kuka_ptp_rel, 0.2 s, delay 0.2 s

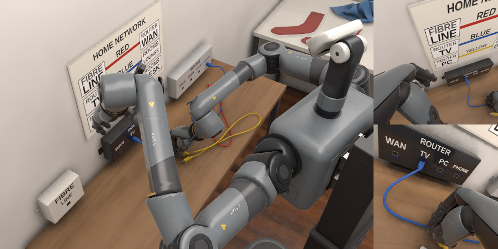R joints 78 20 -79 97 -140 81 -74, 451 163 18, 2 21 -98, 100 -8 0, 0, tips 18 39 122, 24 51 123, 6 54 124, -13 41 61. L joints -41 90 78 123 110 -91 57, 399 380 347, -11 -41 -91, -91 -33 26, 96, tips 17 13 122, 29 -106 123, 6 -107 125, -18 -107 121. Torso joints 676. Base. Camera -242 761 1077, 52 -48 -71, -68 -73 0

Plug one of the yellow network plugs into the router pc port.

R: PTP_REL {A1 0.50, A2 -0.29, A3 0.48, A4 -0.32, A5 0.52, A6 0.33, A7 -0.29}
R: SET_ring({ring_x 0.0, ring_y 0.5, ring_z -1.2})
L: PTP_REL {A1 0.01, A2 -0.03, A3 0.04, A4 0.06, A5 0.01, A6 -0.03, A7 0.04}
